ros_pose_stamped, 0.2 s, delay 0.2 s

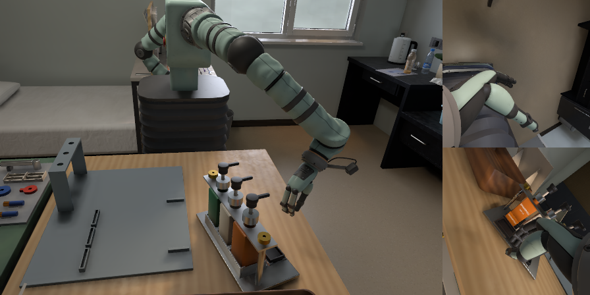R 204 -721 967, -6 -3 -100, -89 -46 7, 12, tips 13 27 104, 20 52 105, 6 52 105. L 146 240 812, 82 -57 -10, -7 -27 96, 81, tips 13 10 103, 18 -89 104, 3 -90 105. Base. Camera -93 -1306 1469, 16 87 -47, 99 -16 4
right_pose: {position: {x: 0.2035, y: -0.7213, z: 0.9667}, orientation: {x: 0.853, y: -0.521, z: -0.019, w: 0.028}}
right_gripper: {position: 0.0119}
right_thumb: {thumb_x: 0.0130, thumb_y: 0.0273, thumb_z: 0.1042}
right_index: {index_x: 0.0197, index_y: 0.0517, index_z: 0.1051}
right_middle: {middle_x: 0.0058, middle_y: 0.0519, middle_z: 0.1054}
left_pose: {position: {x: 0.1456, y: 0.2400, z: 0.8119}, orientation: {x: 0.696, y: 0.255, z: 0.386, w: 0.549}}
left_gripper: {position: 0.0806}
left_thumb: {thumb_x: 0.0127, thumb_y: 0.0103, thumb_z: 0.1033}
left_index: {index_x: 0.0178, index_y: -0.0890, index_z: 0.1043}
left_middle: {middle_x: 0.0035, middle_y: -0.0895, middle_z: 0.1052}
base: {forward: 0.0000, left: 0.0000, turn_left: 0.000}

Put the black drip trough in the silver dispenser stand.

finished: true
